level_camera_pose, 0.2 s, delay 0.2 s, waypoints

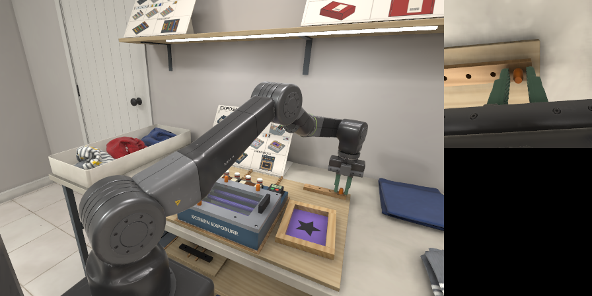R 443 444 770, 0 100 0, 87 0 -50, 23. Base. Camera 1286, 0 34 94, 100 0 0
R611611442500600500587500450023 B500500500

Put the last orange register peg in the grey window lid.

R611611442499600500586500450023
